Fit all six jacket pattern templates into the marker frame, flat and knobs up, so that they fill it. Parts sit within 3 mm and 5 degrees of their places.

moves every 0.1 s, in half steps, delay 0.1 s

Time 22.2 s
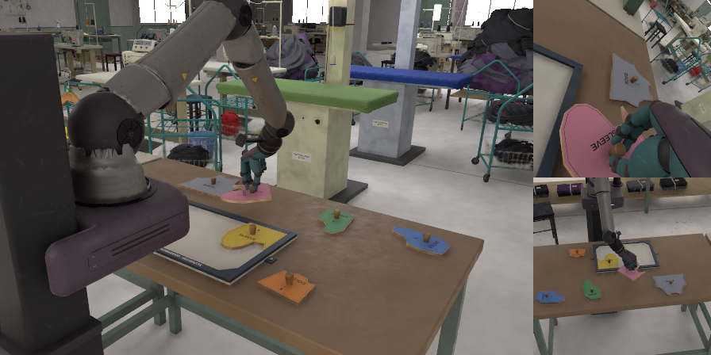C520 R487616564501600500443500582010t515534624i523558625m506558625r490540559l479538554e477499491

R387498459500426500500
R387498459500426500500
R384498459500426500500
R387500459498428501500e457500522
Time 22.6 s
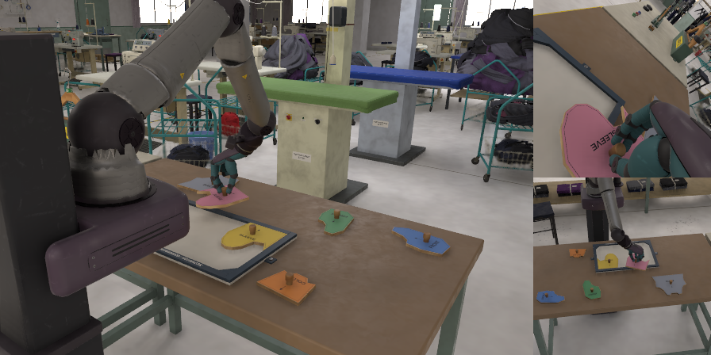C520 R466616557501600501411500546010t515534624i523558625m506558625r490540559l479538554e473498492

R393512462498436501500e458508527
R407528464498450501500e463518528
R437542476498468501500e479528526
R468546486e493532522
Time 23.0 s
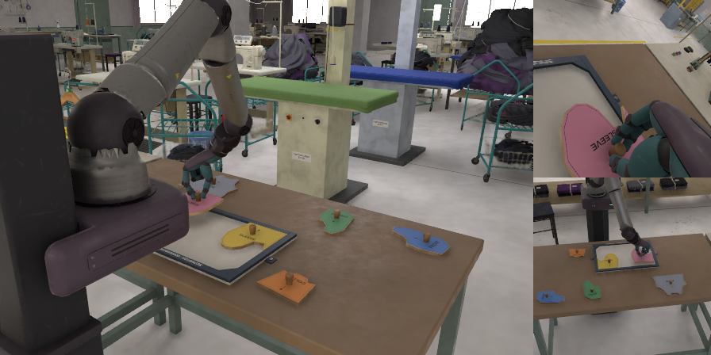C520 R449619551501600500401500513010t515534624i523558625m506558625r490540559l479538554e466498496

R488534494e501528516
Re503516508
hold
R501498497
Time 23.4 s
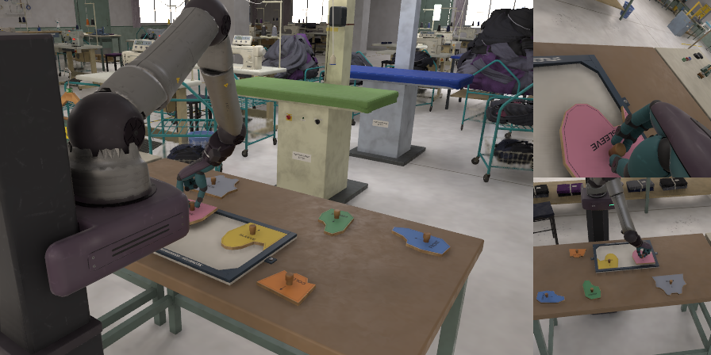C520 R446625550500600500400500508010t515534624i523558625m506558625r490540559l479538554e466503499

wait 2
R501500497501500502500
R501502497501500504500
R502506499499498506500
R502508499
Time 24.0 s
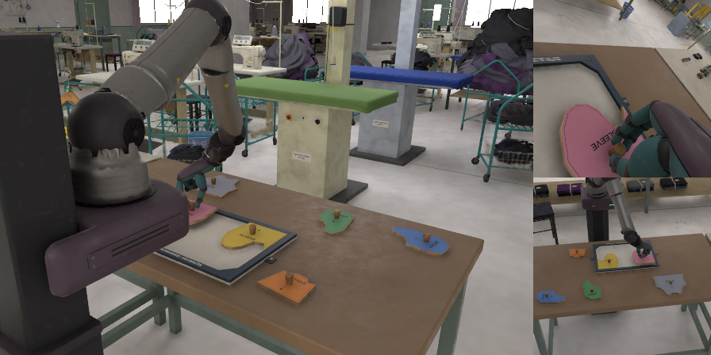C520 R446625550499600500400499508010t515534624i523558625m506558625r490540559l479538554e466503499

R500510500
R498508504
R499508506
R499508506
